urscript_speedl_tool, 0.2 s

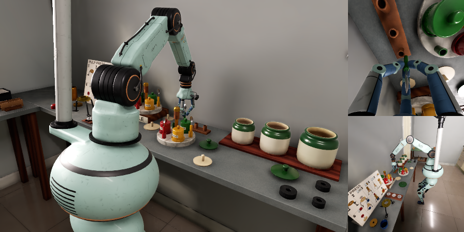R 70 479 1291, 0 100 0, -99 0 -12, 8, tips 0 -12 146, 11 6 147, -9 5 147. Base. Camera 1322, 1 36 93, 100 -2 0

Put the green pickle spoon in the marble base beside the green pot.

speedl(in_tool([0.004, 0.004, -0.073, 0.03, 0.03, 1.44]), a=5)
rq_move(255)
set_thumb([0.000, 0.000, 0.000])
set_index([0.000, 0.000, 0.000])
set_middle([0.000, 0.000, 0.000])
set_base([0.000, 0.000, 0.00])
